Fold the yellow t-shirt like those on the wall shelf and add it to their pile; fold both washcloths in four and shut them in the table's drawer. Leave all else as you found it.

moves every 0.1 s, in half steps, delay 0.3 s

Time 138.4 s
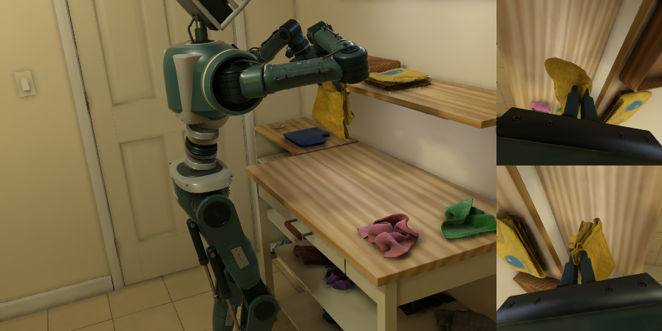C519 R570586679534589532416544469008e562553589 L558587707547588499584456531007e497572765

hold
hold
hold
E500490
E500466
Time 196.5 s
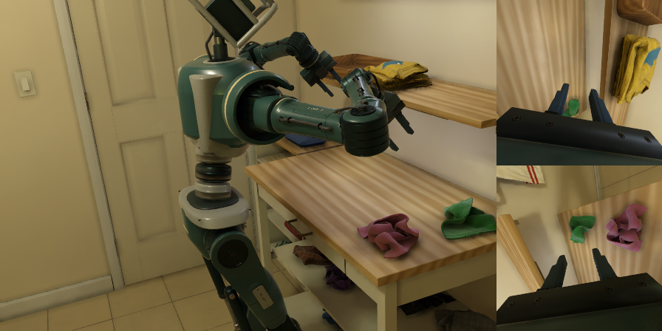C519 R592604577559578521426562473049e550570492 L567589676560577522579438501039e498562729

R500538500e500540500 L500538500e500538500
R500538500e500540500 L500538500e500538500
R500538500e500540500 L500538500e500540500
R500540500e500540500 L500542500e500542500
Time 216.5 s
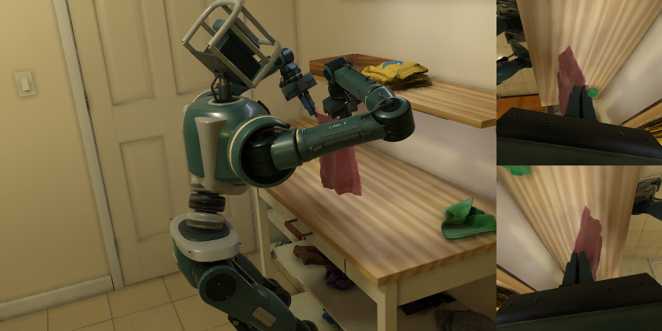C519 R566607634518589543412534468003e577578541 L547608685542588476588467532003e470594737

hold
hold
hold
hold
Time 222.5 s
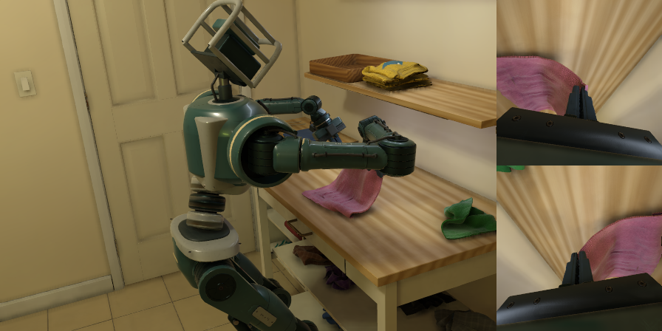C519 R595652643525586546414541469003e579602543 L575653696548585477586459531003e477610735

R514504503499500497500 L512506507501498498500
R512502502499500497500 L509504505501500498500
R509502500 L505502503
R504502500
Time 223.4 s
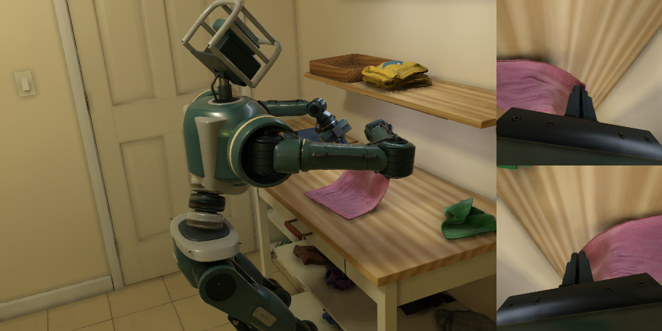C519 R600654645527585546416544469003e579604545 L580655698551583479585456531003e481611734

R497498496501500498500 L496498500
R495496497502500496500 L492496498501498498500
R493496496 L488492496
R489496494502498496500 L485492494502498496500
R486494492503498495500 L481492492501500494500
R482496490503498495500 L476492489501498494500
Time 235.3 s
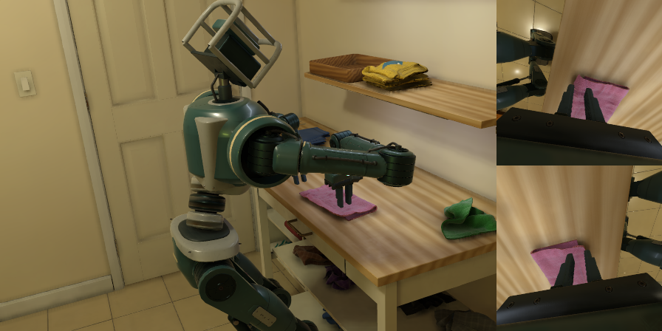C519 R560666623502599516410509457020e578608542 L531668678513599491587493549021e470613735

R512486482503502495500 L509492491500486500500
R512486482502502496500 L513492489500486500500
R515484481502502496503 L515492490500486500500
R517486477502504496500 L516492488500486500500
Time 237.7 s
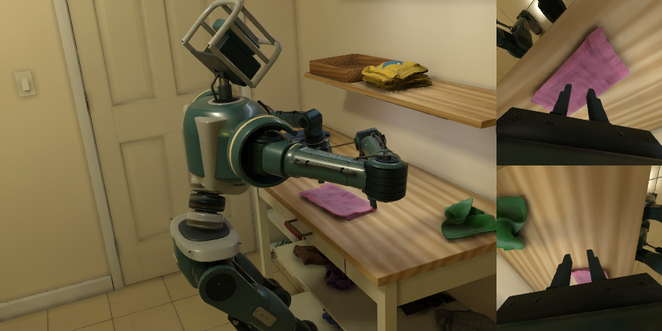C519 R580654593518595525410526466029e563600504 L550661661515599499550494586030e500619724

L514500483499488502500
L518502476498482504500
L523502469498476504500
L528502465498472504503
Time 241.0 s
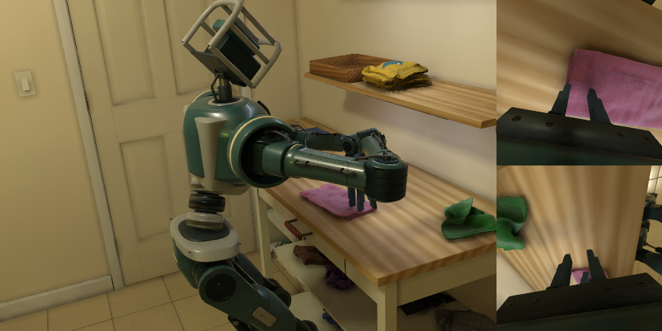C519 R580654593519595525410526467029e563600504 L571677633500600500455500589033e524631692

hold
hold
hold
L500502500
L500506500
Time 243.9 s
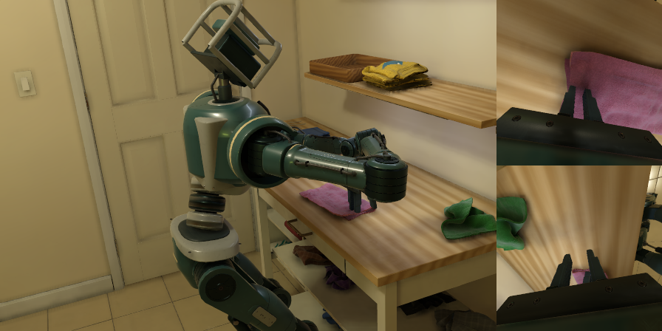C519 R580654593519595525410526467029e563600504 L570680634501600499455501589015e522633693

L496508507
L497506505502500501497
L497506505
L500506504500500500507
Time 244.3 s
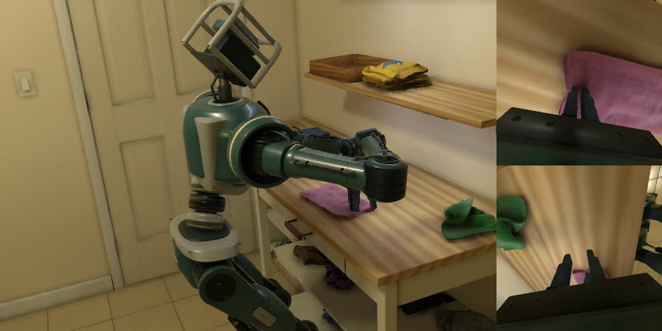C519 R580654593519595525410526467029e563600504 L570680635501600499455501589007e522633694

L500500500
hold
hold
hold
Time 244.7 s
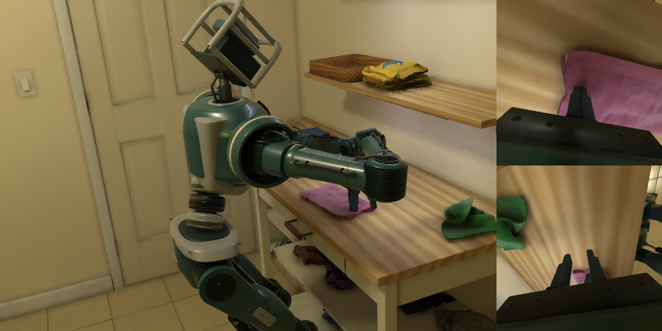C519 R580654593519595525410526467029e563600504 L570680636501600499455501589003e522633694

hold
L500500500500500500495
L499496502
L498490504498500499500
L497484505496500498500
L498478508495500497500
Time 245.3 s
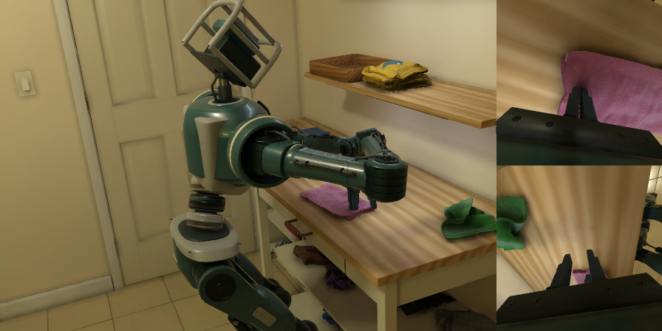C519 R580654593519595525410526466029e563600504 L570680636501600500455501589004e522633694

L495474509494500499500
L494472511494500499500
L494472511495500497500
L492474514495500497500
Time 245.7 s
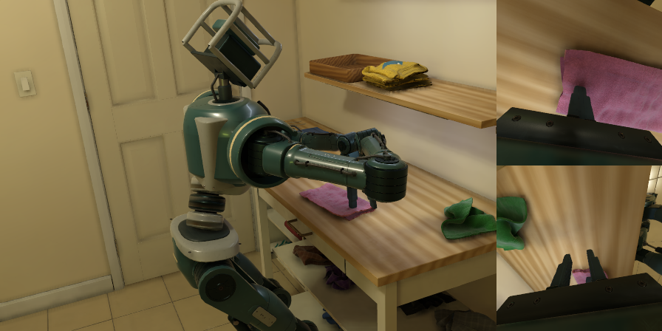C519 R580654593519595525410526466029e563600504 L569676637502600497455503589000e521632696

L492476514493500496500
L491476516493500496500
L491474516492500498500
L492474519492500498500
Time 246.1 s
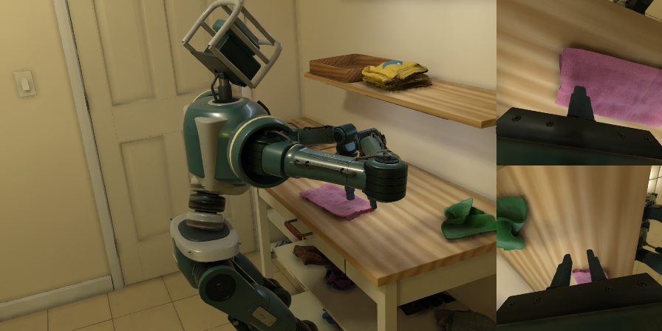C519 R580654593519595525410526466029e563600504 L568670639504600493455508589000e519631701

L491476520493500496500
L489480521493500496500
L489482521493500496500
L489486521493502496500
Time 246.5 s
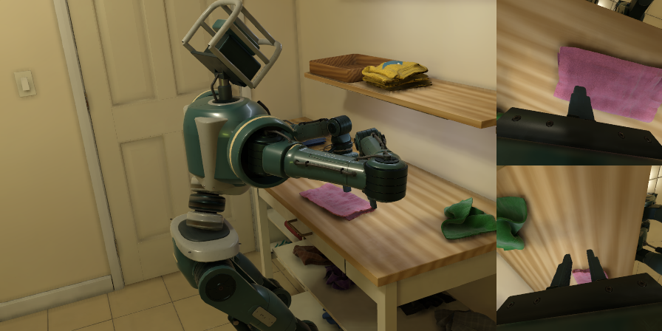C519 R580654593518595525410526467029e563600504 L566665643506599487455515588000e515630706

L489488521491500495500
L488490523490500497500
L487492525490500497500
L487494527491500495500
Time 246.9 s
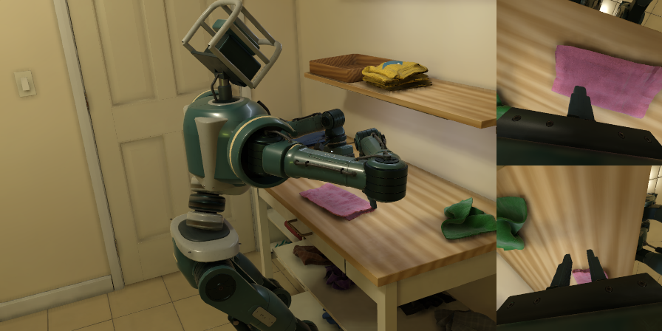C519 R580654593518595525410526467029e563600504 L564661648510598482456521588000e510629711

L486494526491500495500
L488496523493500496500
L490498518495500497500
L493500512496500498500
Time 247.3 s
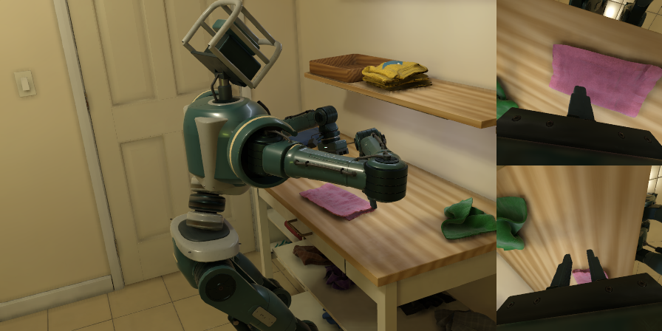C519 R580654593518595525410526466029e563600504 L561659653513596474457529586000e502630717

L498500508496500498500
hold
hold
hold
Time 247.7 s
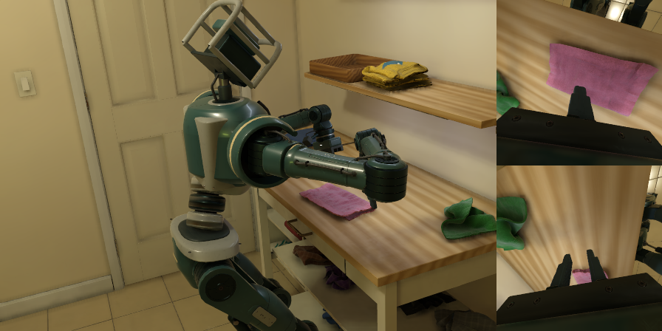C519 R580654593518595525410526467029e563600504 L559658657515594470458533584000e496630721

L500502496502500501500
L502502492504500502510
L507502488505500503508
L510504482507500504513
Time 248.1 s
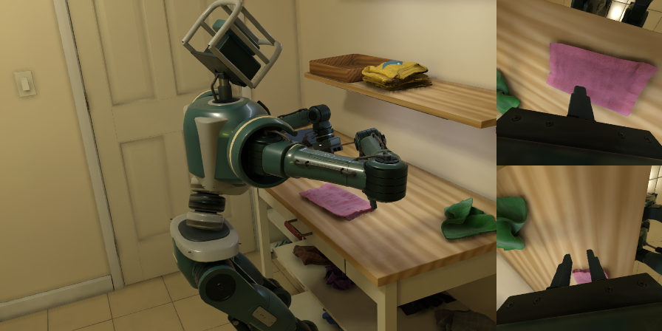C519 R580654593519595525410526467029e563600504 L559658658516594469458534584000e496630721

L512506474509500505500
L514510469511500506509
L517512468512500507500
L514512469512500507507
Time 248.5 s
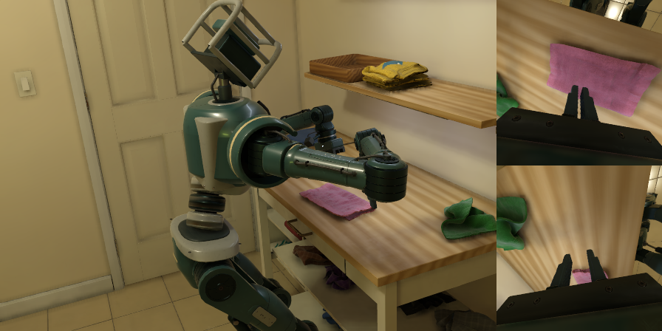C519 R580654593519595525410526466029e563600504 L560659655514595473457530585011e500630719

L514514469513500505500
L516514470513500505507
L515516472512500507500
L514516474511500506506
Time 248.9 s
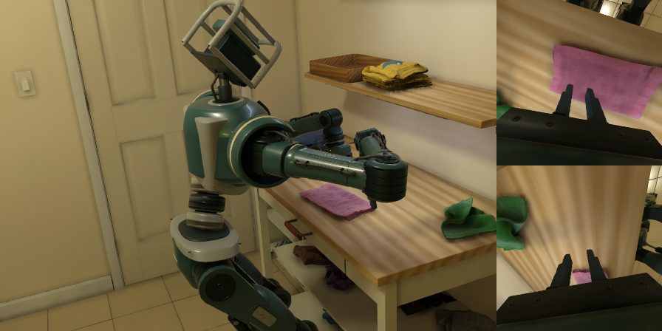C519 R580654593519595525410526466029e563600504 L563661648509598481456521587027e509630712

L514516474511500506500e531492467
L513518473512500507500e532488465
L513520471512500507500e533482463
L515520472513500505503e532478465
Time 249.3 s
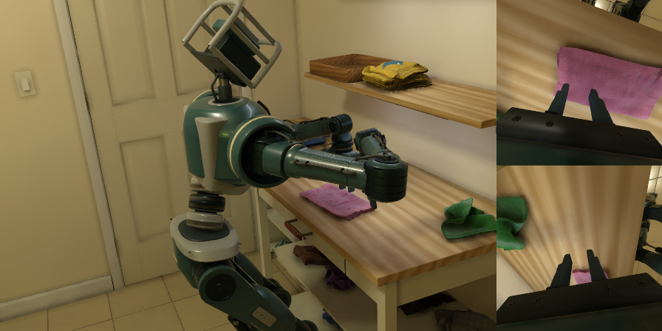C519 R580654593519595525410526466029e563600504 L566665642504599491456510589040e517630703

L515522472513500505500e530482462
L513524475511500506500
L509528484509500505500
L505530491507500504500
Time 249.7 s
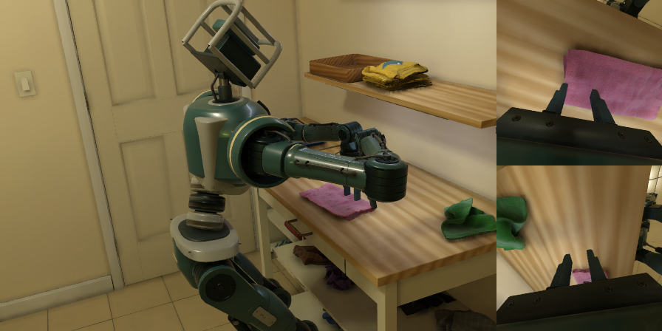C519 R580654593519595525410526466029e563600504 L569669636499600500455499589043e525626695

L502528496
L501524498
L500516500
L500510500
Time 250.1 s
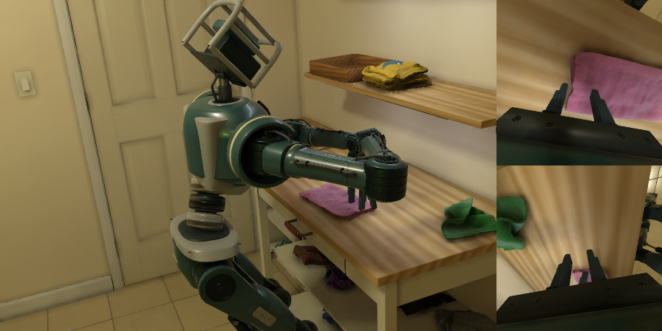C519 R580654593519595525410526466029e563600504 L571675632495600508456491589043e529626688

hold
hold
hold
L500502500
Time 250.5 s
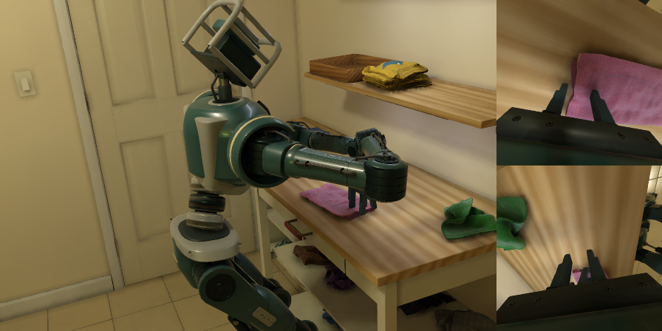C519 R580654593519595525410526466029e563600504 L571679632495600508456491589043e528627687

L500504500
L500508500
L500508500
L500508500
L500508500
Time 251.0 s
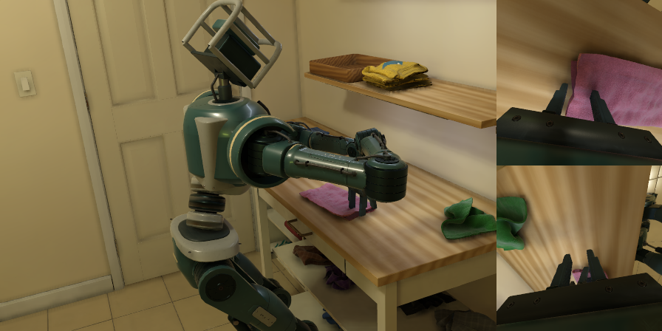C519 R580654593519595525410526467029e563600504 L571680632495600508455491589043e528628687

L500508500
hold
L499506502
hold
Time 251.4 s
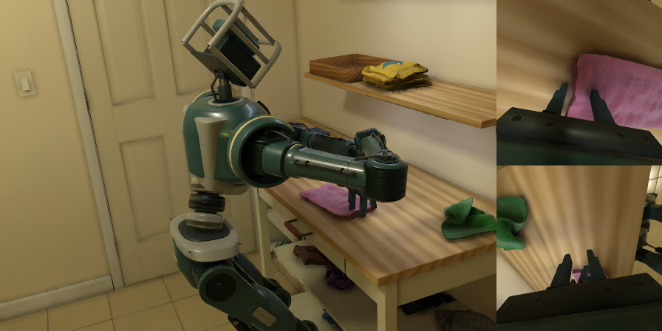C519 R580654593519595525410526467029e563600504 L571681632495600508455491589043e528628687

L499508502
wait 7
L499506502500500500497
L498506504
L498506504498500499495
L497506505
L498508504498500499494
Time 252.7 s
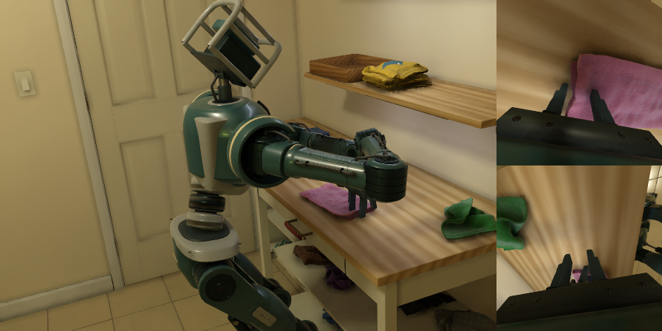C519 R580654593519595525410526466029e563600504 L571681632495600509456490589041e528628687

L497508505
L496506503499500502496
L495506504499500502500
L498508504498500499494
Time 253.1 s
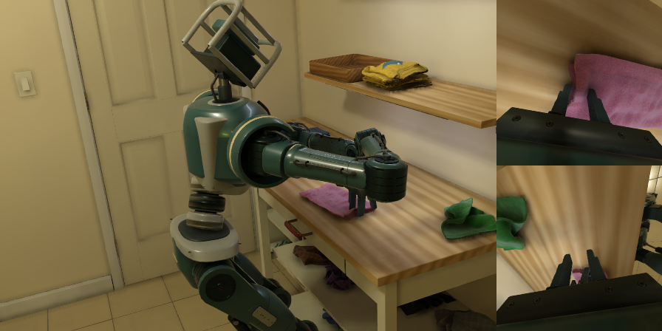C519 R580654593519595525410526466029e563600504 L571681633496600509456490589031e527628688

L497506505
L496506503499500502496
L495508504499500502500
L496506503498500499495
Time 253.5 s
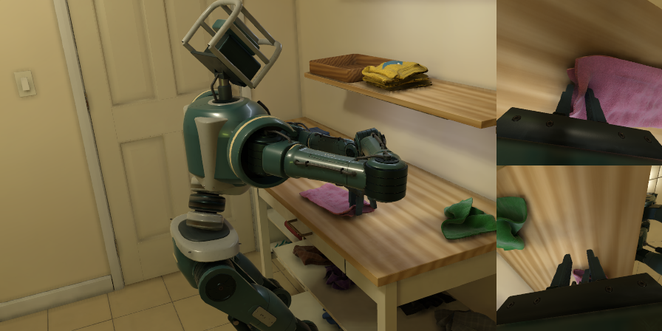C519 R580654593519595525410526466029e563600504 L570681634496600509456490589023e527628689

L495506504
L496508503499500502495
L495508504
L497506505499500502496
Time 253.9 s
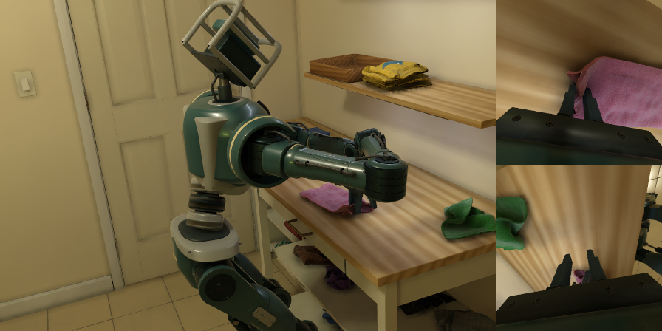C519 R580654593519595525410526466029e563600504 L570680635496600509456491589015e526628690

L497506505
L497506505500500500497
hold
hold
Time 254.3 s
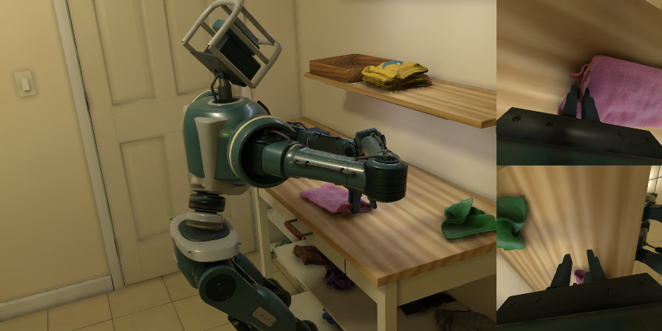C519 R580654593519595525410526467029e563600504 L570680635496600508456491589009e526628691

hold
hold
hold
L499508502
hold
L497506501
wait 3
L498504504
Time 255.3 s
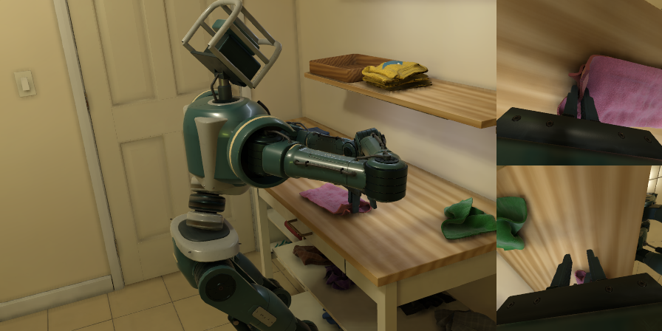C519 R580654593519595525410526466029e563600504 L569680636496600508456491589008e526629691

L498502504497500501500
L498498504496500500500
L498494504
L498490504496500498500
L498486504495498497500
L497482505493498496500
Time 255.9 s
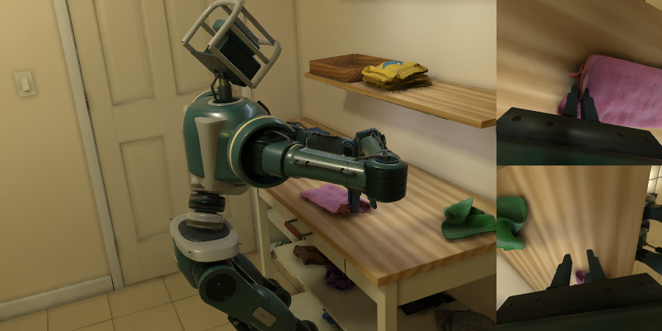C519 R580654593518595525410526466029e563600504 L569680636496600507456492589008e525629692

L496478507490500497500
L495476509490500497500
L494474511491500495500
L493474512489500494500
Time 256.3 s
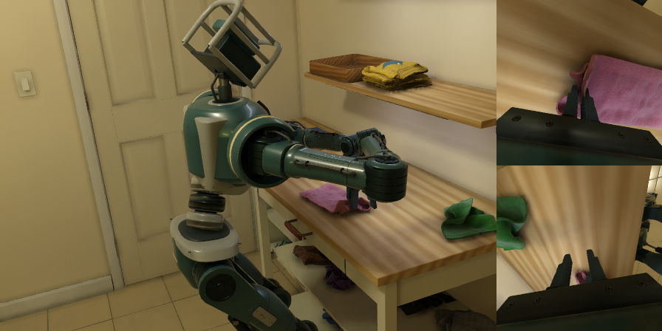C519 R580654593518595525410526466029e563600504 L569677637498600503455496589007e524628695

L493474512488500496500
L492474514488500496500
L491474516489500494500
L490476518489500494500
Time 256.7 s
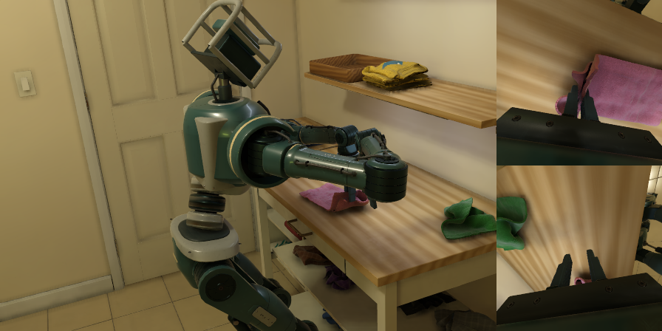C519 R580654593519595525410526466029e563600504 L568671639502600496455505589007e520628701

L490478519489500494500
L489480521489500494500
L490482519488500496500
L489484521488500496500
